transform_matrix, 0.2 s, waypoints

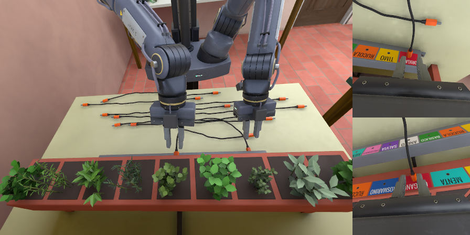R 648 -45 181, 41 -5 -91, 13 99 0, 24. L 580 205 101, 40 5 -92, -12 99 0, 24. Base. Camera 868 2 583, -61 -9 -78, -1 99 -10
right matrix: -0.904 0.128 0.408 0.648 0.117 0.992 -0.052 -0.045 -0.412 0.001 -0.911 0.181; gripper: 0.024
left matrix: -0.910 -0.116 0.398 0.580 -0.105 0.993 0.051 0.205 -0.401 0.005 -0.916 0.101; gripper: 0.024
base: 0.000 0.000 0.000

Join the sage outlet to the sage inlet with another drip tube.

right matrix: -0.881 0.256 0.397 0.625 0.234 0.967 -0.105 -0.060 -0.411 0.000 -0.912 0.191
left matrix: -0.881 -0.279 0.383 0.561 -0.254 0.960 0.116 0.206 -0.400 0.005 -0.916 0.137
